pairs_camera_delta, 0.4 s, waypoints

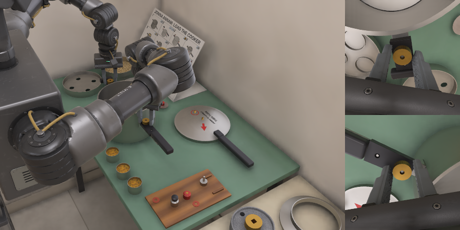R -97 19 1341, -4 78 62, -95 -22 22, 33. L -261 -144 1537, -4 78 63, -98 8 -16, 33. Base. Camera 988, 3 -78 -62

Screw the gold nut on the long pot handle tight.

R: position x=+0 y=+1 z=+0 rotation rx=+0.9 ry=-21.3 rz=-16.9 | L: position x=+0 y=+0 z=+0 rotation rx=+0.9 ry=-21.3 rz=-16.9 | base forward=+0 left=+0 turn_left=+0.0
